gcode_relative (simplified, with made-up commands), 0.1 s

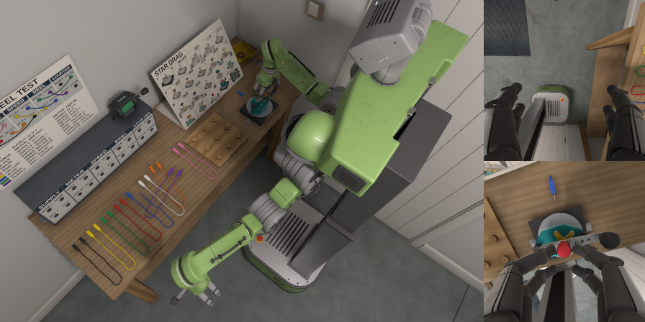R 447 -214 126, 0 0 -100, -25 -97 0, 24, tips 18 -20 146, 18 20 147, -18 19 147, -18 -20 146. L 150 567 152, 1 -1 -100, 100 0 1, 126, tips 18 74 147, 18 -74 147, -18 -74 147, -18 74 147. Base. Camera -26 639 1309, 26 -39 -88, -79 -62 4

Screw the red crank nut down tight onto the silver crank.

T1 G91 G1 X-0.2 Y-1.1 Z0.3 A0.0 B0.1 C3.5 S17.0
T1 M100 (thumb) 0.0 1.8 0.0
T1 M100 (index) 0.0 -2.2 0.0
T1 M100 (middle) 0.0 -2.1 0.0
T1 M100 (ring) 0.0 2.1 0.0
